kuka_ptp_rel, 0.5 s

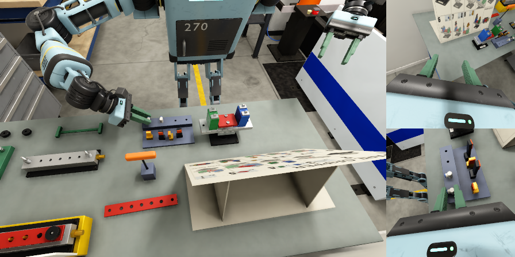R joints 82 71 -71 104 -57 62 -72, 445 -267 47, -1 73 -68, 100 0 -1, 17. L joints 79 106 -47 137 -76 40 0, 408 338 229, 63 -44 -64, -57 -82 0, 58. Torso joints 441. Base. Camera 858 -165 566, -56 9 -82, 12 99 2

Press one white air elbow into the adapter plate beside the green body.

R: PTP_REL {A1 4.63, A2 -5.26, A3 1.46, A4 1.40, A5 -3.29, A6 1.23, A7 9.98}
R: GRIP(0.1)
L: PTP_REL {A1 -0.03, A2 -0.07, A3 -0.03, A4 -0.11, A5 0.01, A6 0.01, A7 -0.07}
